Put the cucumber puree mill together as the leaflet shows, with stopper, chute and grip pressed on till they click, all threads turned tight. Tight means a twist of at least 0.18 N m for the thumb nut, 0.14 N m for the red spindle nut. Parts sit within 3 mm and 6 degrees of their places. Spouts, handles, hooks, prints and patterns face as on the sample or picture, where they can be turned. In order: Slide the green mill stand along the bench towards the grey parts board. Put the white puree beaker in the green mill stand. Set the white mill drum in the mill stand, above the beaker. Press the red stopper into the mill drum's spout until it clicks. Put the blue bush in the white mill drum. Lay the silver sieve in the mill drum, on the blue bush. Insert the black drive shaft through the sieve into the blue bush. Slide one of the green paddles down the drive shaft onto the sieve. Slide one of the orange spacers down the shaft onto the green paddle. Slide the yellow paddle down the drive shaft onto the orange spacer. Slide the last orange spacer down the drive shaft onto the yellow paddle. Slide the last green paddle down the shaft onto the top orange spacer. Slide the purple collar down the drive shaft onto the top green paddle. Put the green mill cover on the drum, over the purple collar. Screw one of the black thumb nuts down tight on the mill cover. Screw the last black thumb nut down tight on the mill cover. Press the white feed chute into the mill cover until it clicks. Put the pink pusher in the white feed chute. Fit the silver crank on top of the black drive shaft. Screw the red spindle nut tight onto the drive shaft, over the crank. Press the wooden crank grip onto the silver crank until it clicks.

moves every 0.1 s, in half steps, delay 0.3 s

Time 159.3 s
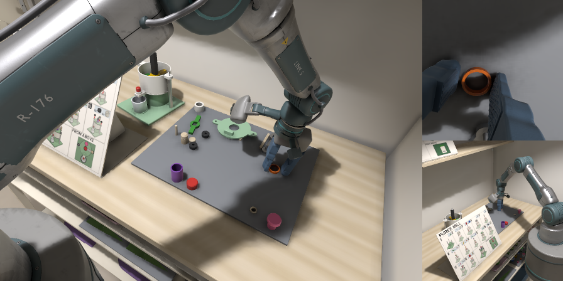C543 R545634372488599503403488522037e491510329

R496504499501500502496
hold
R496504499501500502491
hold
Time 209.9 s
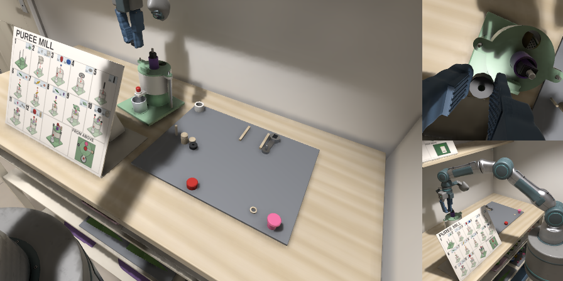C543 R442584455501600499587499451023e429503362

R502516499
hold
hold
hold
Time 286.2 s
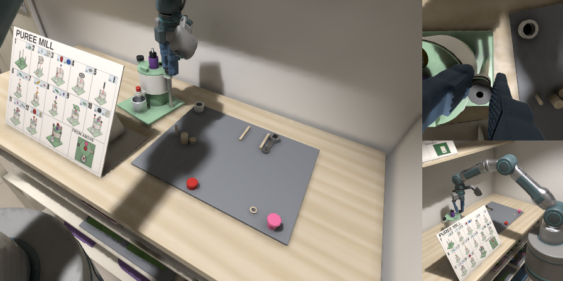C543 R470599438500600500539500408022e443496354

R488498494502610502500
R489498496502610502500
R488498499503610501500
R488498501503610500500
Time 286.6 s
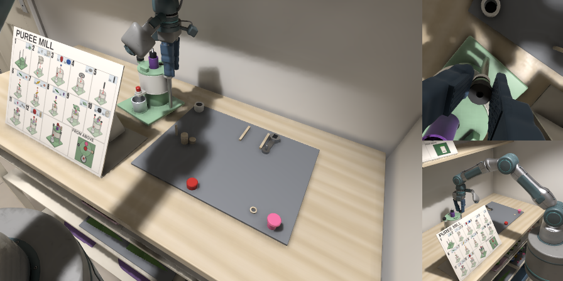C543 R468600436500600500459500409022e442495353

R490498505504610501500
R491498507504610500500
R493498508502610501500
R495498509502610500500
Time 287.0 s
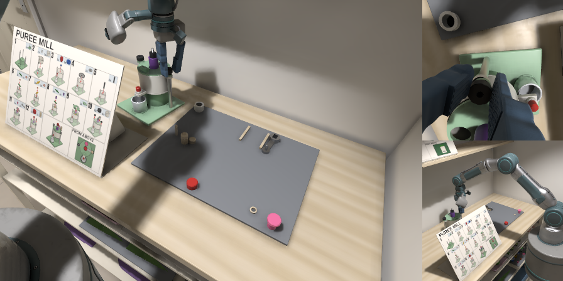C543 R465600437500600500405500467022e441495353

R499498510502610500500
R501498510502610499500
R503498510502610499500
R505498509502610499500
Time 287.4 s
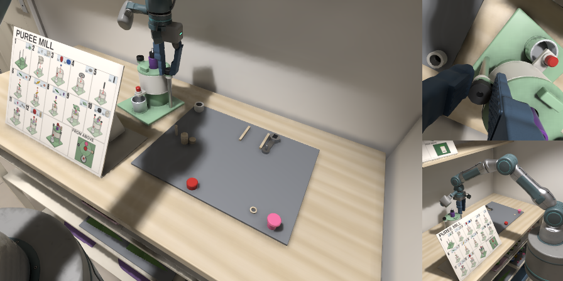C543 R464600439500600499412500547022e440496355

R507498508501610498500
R509498505503602499500
R506498502502564499500
R504498498500524498500
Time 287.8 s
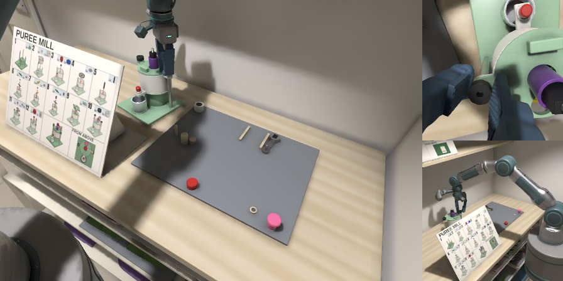C543 R465600442500600499474501596022e441498357

hold
hold
R500498496500500500510
R500498496500500500508
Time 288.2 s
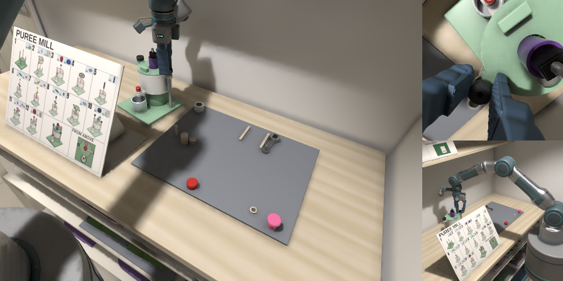C543 R465600443500600500502500600022e441499357

hold
hold
R502498496502492500500
R504496498506456500500
R506494498512416502500
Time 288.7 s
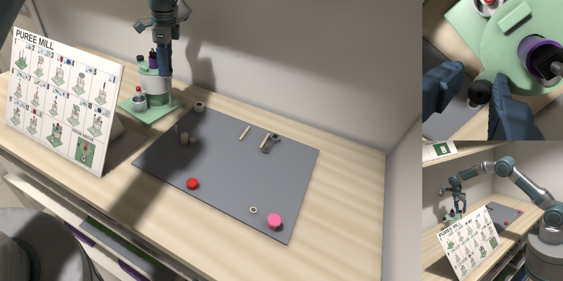C543 R465600443500600500503500600030e441499357

R498494498516396505500
R491496494515394508500
R489498491510394511500
R491496489508392513500
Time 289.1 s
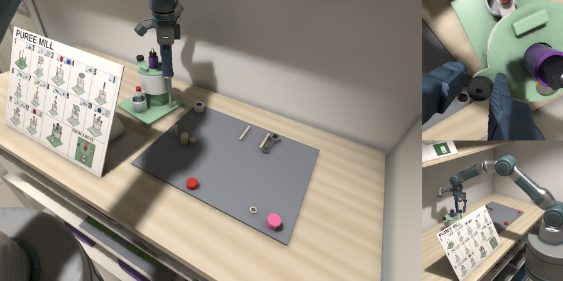C543 R466599443498600505462495592030e442496354

R494496486504392510500
R494498482501394504500
R498498481500394500500
R502498483500394500500
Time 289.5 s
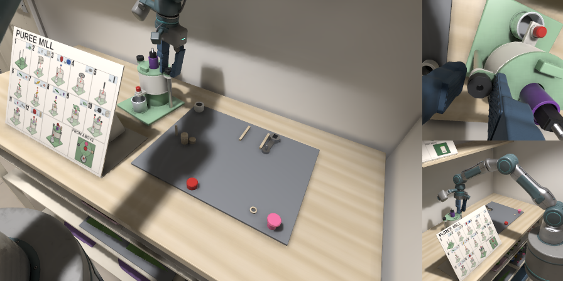C543 R464599441485599506409484537030e445497354

R505496482498394500500
R507498483498394500500
R509498486498394499500
R512498488498394499500
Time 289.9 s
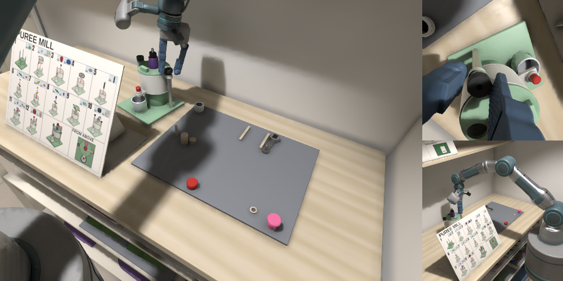C543 R464599438484599494409483462030e445501358

R514498491499394499500
R515496494500394500500
R515496495500394500500
R516496498500394498500
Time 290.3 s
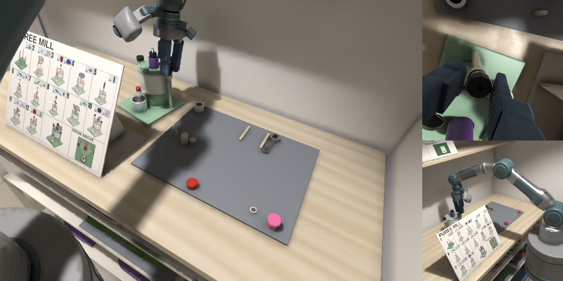C543 R466599436493598484463483409030e443504360

R514496501500394498500
R512498504500398498500
R509498503501422498500
R503498502501450498500
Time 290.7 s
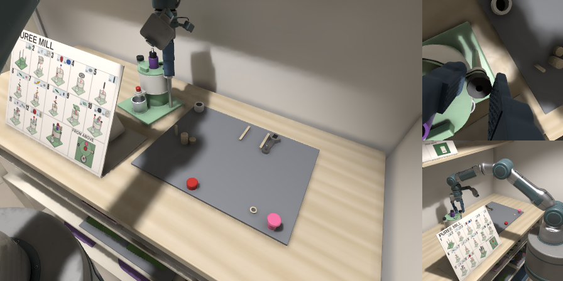C543 R469599436506598484539483410030e441502359

R502498501500464500500
R501498501500466500500
R501498501501464499500
R500498503502468499500
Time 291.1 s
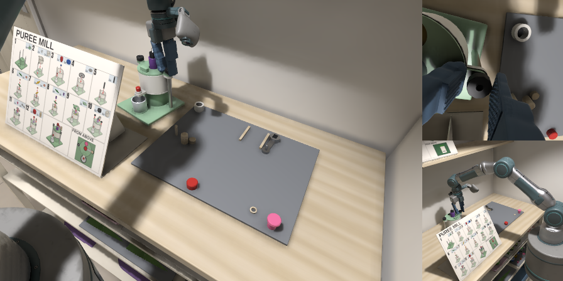C543 R470600437513598489579483441030e439500358

R498498501500480500500
R498498501500494500483
hold
hold
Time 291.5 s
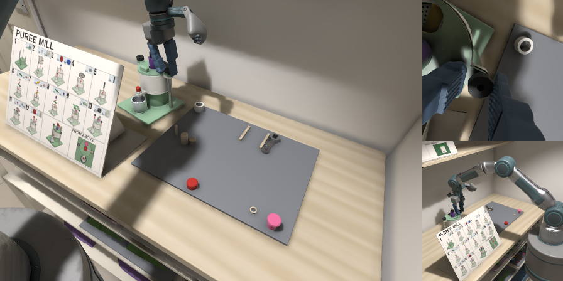C543 R471600438516598493591482462030e439498357

hold
hold
hold
R496498493503550501500
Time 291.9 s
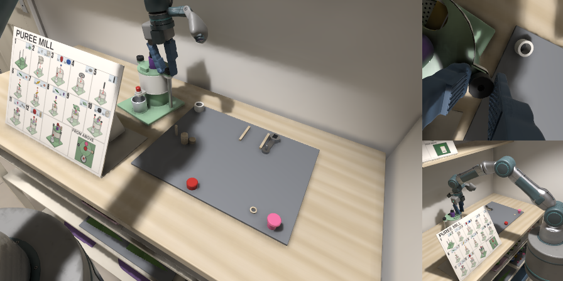C543 R471600438516598493591482463025e438499357

R491498489503600501500
R489498489501622502500
R488498493499622502500
R487498495499624502500
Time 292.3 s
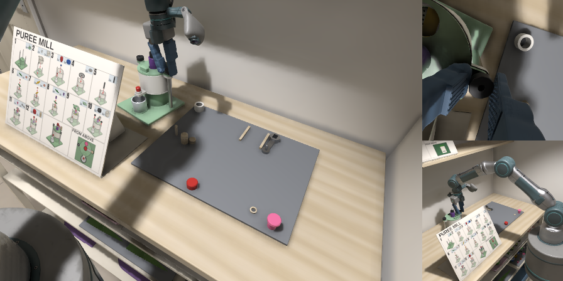C543 R470600437513599489573483434025e439500358

R486498499500624500500
R486498502500624500500
R489498504500624502500
R490498507501624502500
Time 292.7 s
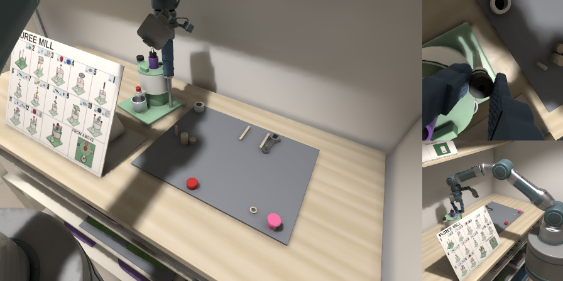C543 R467600436499598483494483402025e442504360

R492498509501622502500
R494498510502622501500
R497498510502624501500
R501498511502624501500
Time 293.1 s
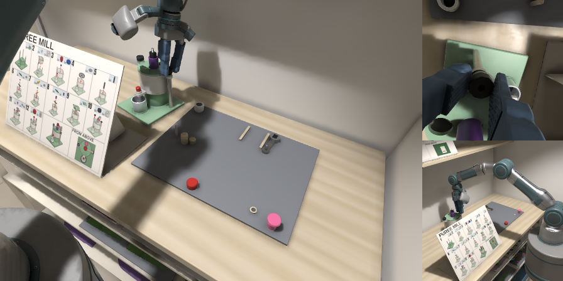C543 R464600438486599490420483443025e445503359

R504498510502624502500
R506498509500624502500
R510498507501624502500
R511498504501622502500
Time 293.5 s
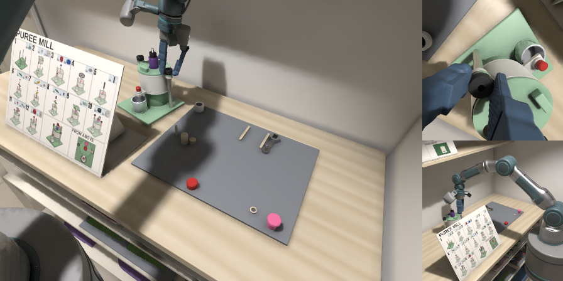C543 R464600441484599505405483527025e445498355

R512498502502622501500
R514498498502620501500
R514498495502618501500
R512498492502618500500
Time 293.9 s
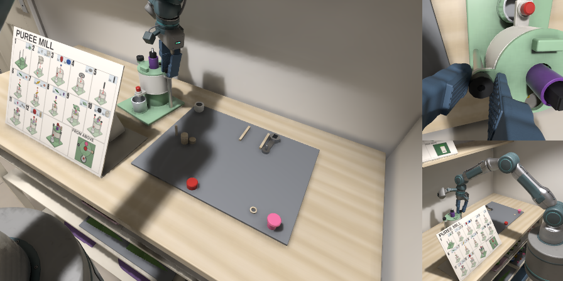C543 R466600443494599515461484591025e443493351

R512498490502618502500
R511498489503616501500
R508498487502616499500
R507498484501618499500
